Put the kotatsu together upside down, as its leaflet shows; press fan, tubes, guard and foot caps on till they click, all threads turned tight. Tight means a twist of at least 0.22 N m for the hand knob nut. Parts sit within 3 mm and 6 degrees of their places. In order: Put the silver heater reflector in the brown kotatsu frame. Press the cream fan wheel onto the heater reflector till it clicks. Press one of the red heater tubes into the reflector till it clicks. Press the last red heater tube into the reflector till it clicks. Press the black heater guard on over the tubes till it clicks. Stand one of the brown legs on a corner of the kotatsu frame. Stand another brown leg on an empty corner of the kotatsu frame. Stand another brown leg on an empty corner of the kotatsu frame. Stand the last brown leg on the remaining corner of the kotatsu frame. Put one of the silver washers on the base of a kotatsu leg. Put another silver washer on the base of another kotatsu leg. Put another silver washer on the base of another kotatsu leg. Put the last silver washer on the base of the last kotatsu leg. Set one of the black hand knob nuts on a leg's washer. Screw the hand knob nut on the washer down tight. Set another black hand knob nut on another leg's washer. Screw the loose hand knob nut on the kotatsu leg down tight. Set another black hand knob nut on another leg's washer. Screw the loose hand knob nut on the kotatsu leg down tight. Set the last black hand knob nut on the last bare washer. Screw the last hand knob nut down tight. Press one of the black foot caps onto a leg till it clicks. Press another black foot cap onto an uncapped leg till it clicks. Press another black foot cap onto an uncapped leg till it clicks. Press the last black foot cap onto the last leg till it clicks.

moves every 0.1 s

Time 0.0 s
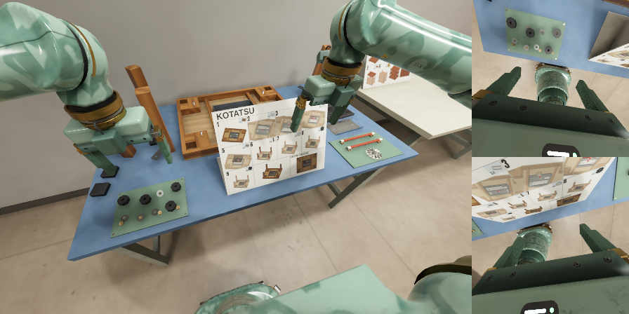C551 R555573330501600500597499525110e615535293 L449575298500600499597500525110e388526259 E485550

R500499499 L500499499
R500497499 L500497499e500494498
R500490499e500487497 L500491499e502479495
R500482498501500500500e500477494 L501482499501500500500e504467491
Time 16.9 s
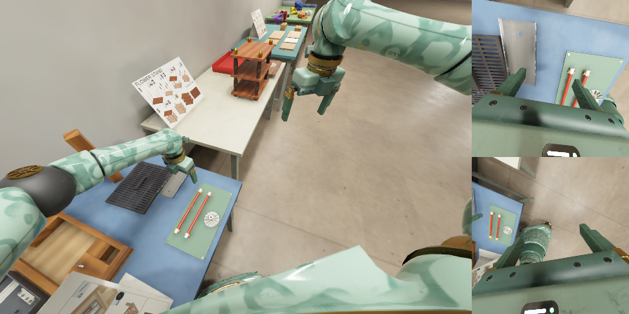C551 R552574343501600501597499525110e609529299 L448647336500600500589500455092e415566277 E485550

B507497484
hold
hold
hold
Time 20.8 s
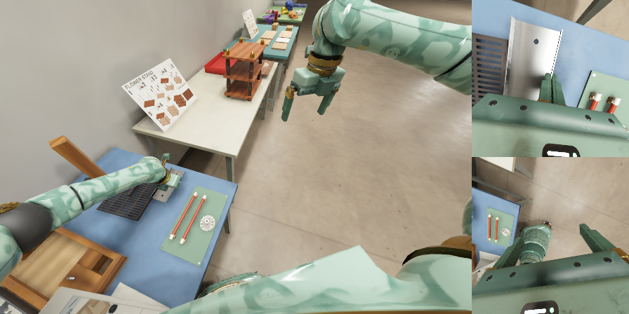C551 R552574343501600501597499525110e609529299 L434665336508596525596500470001e402576265 E485550

L498454498e479472500
L491453490
L482461479499501500500
L469474465499503500500
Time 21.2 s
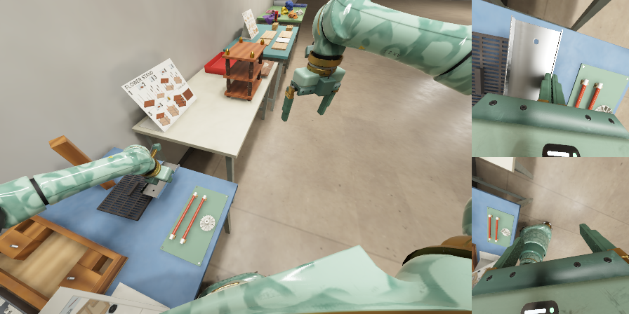C551 R552574343501600501597499525110e609529299 L430647333508596525595500470001e391566262 E485550

L461486457500503500500
L466495462500502500500
L478497474499502500500
L490498487
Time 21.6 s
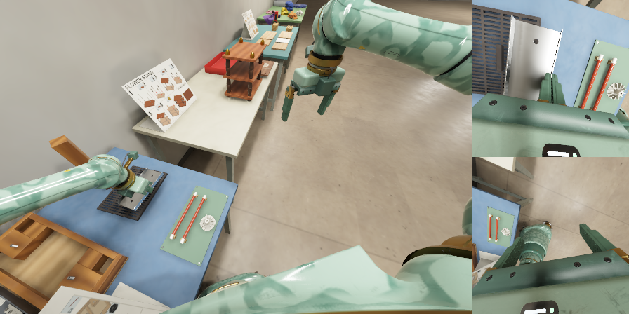C551 R552574343501600501597499525110e609530299 L417643318509596525594500467001e378562248 E485550

L496499495
L499499499500500500500
hold
B499500501
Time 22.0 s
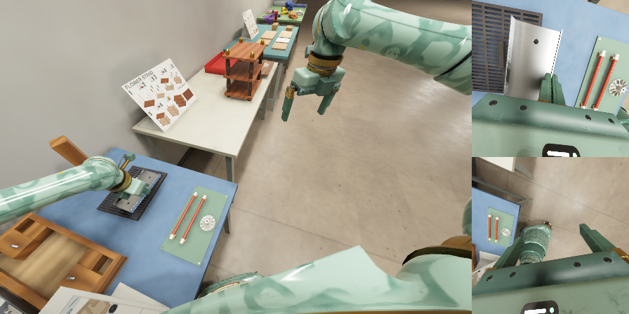C551 R552574343501600501597499525110e609529299 L416643317509597525594500466001e377561246 E485550

B495502511
B487504528
B479505544
L499499497 B474506552
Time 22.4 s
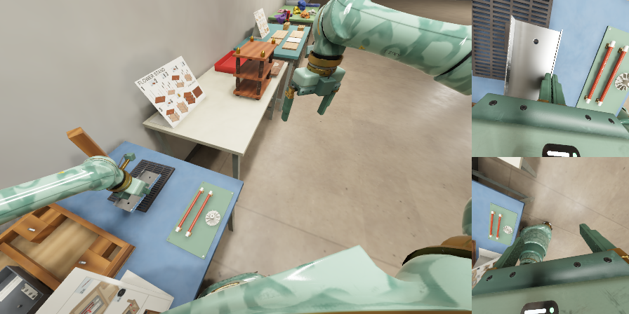C551 R552574343501600501597499525110e609529299 L416643317509597524594500466001e377561246 E485550

B476506548
B483505536
hold
hold
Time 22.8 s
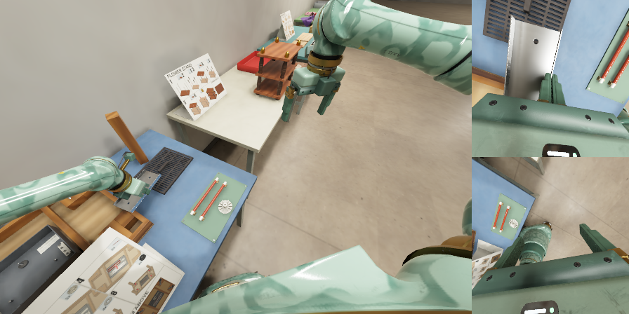C551 R552574343501600501597499525110e609530300 L416643317509596525594500466001e378561247 E485550

hold
hold
hold
hold
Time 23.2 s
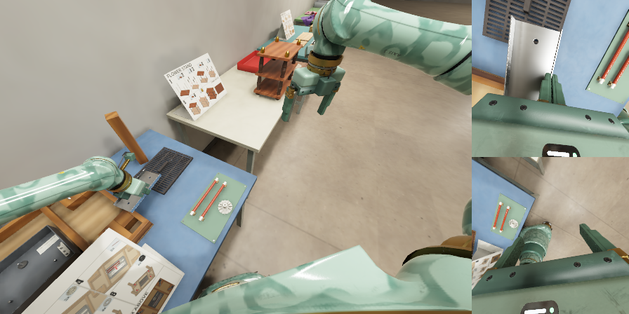C551 R552574343501600501597499525110e609530299 L416643317509596525594500466001e377561247 E485550

hold
hold
hold
L499499498
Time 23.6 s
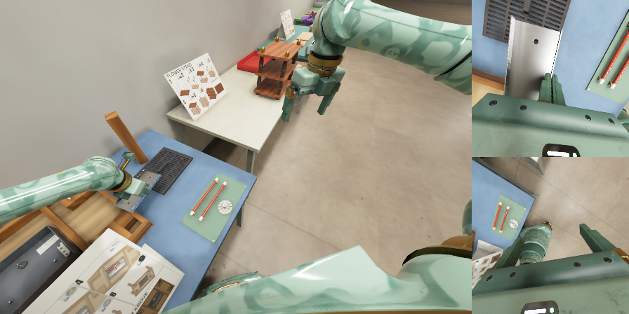C551 R552574343501600501597499525110e609529299 L416643317509597525594500466001e377561246 E485550

L493500493
L485500484500501500500
L471501470500502500500
L460501458500503500500
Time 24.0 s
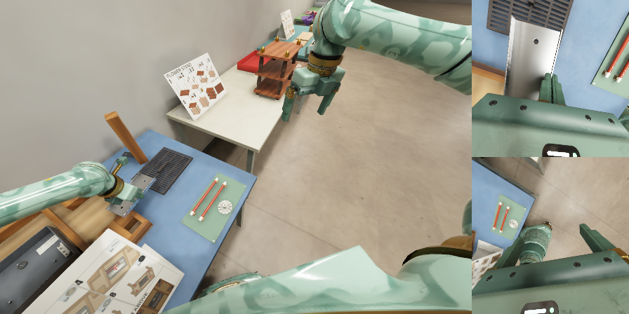C551 R552574343501600501597499525110e609529299 L409643311509597524594500465001e373560239 E485550

L453502451500504500500
L450502448500504500500
L449502447500503500500
L451502449500503501500
